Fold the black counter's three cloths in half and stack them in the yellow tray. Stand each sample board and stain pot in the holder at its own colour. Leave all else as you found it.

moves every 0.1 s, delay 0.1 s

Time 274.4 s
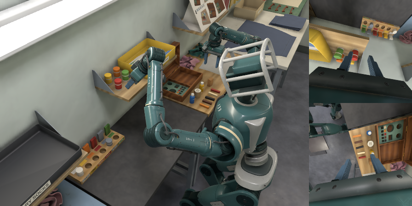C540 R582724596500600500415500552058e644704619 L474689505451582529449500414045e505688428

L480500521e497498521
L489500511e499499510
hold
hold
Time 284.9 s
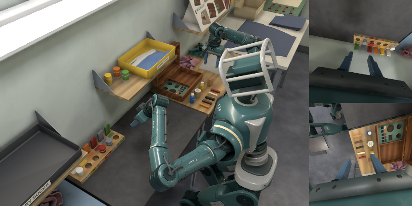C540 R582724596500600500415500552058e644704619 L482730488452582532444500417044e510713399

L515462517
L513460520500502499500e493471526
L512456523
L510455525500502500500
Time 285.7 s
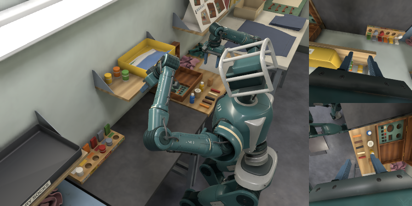C540 R582724596500600500415500552058e644704619 L492695507455582535440500420044e505690423

L494488523
L484493526e500491521
L476495531501501500500
L467495535
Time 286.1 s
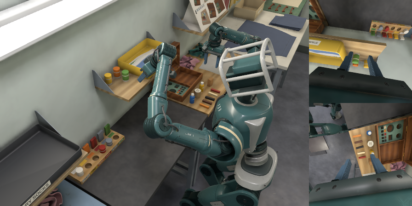C540 R582724596500600500415500552058e644704619 L487689517455582535438500421044e505685433

L462497535500501500500
L466499528
L476500519
L487500510
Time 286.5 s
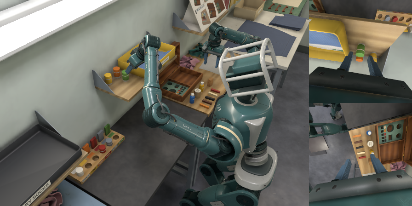C540 R582724596500600500415500552058e644704619 L473688531456582535437500422044e504684447

hold
hold
hold
L499502501
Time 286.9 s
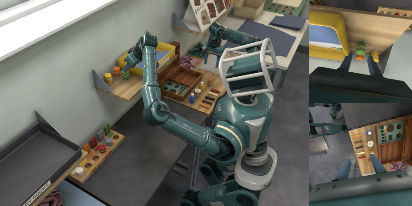C540 R582724596500600500415500552058e644704619 L471688532455582536437500422044e504684450

L497505502
L496509503e499502498
L495511503
L494511503500501500500
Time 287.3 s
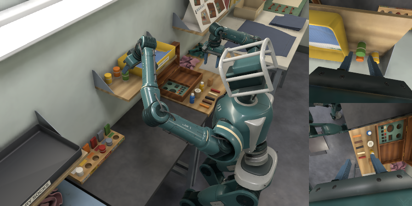C540 R582724596500600500415500552058e644704619 L470691533455582536438500422044e503685450

L494511504
L494511505
L494511505
L496508504
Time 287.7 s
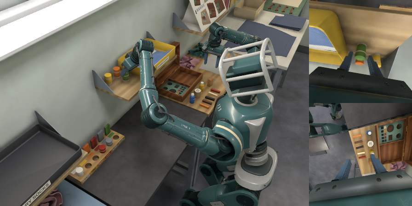C540 R582724596500600500415500552058e644704619 L467696535456582536437500422044e502687450

L497506503
hold
hold
hold
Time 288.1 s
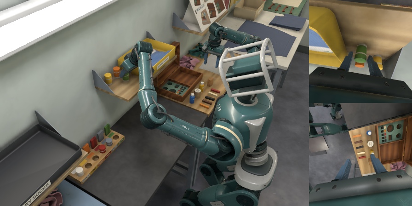C540 R582724596500600500415500552058e644704619 L466698536456582536437500422044e501689451

L500500500501500500478
hold
hold
hold
hold
